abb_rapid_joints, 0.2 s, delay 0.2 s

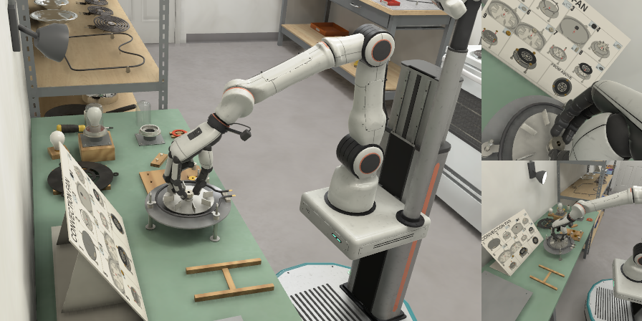R joints 8 0 115 -8 33 -7, 618 -52 111, 0 1 -100, 99 -15 -1, 17, tips 21 48 176, 34 86 178, 9 86 178, -14 61 80, -31 59 72. Torso joints 385. Base. Camera 1146 1112 919, -44 -76 -48, -88 47 8
MoveAbsJ [7.6,-0.3,114.9,-8.5,33.1,-7.1], vmax, fine, tool0;
g_MoveTo 17.3;
Set_thumb [20.9,47.7,176.2];
Set_index [33.8,86.3,177.6];
Set_middle [8.8,86.4,177.5];
Set_ring [-14.3,61.0,79.7];
Set_little [-31.1,59.0,72.4];
Set_torso [384.6];
Set_base [0.0,0.0,0.0];

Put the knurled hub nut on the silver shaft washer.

MoveAbsJ [6.3,-0.5,115.2,-15.5,33.4,2.7], vmax, fine, tool0;
g_MoveTo 9.9;
Set_thumb [21.0,50.1,175.8];
Set_index [33.3,84.3,177.1];
Set_middle [8.8,84.3,177.0];
Set_ring [-14.5,61.5,79.3];
Set_little [-30.4,58.9,72.4];
Set_base [-0.1,0.1,0.0];
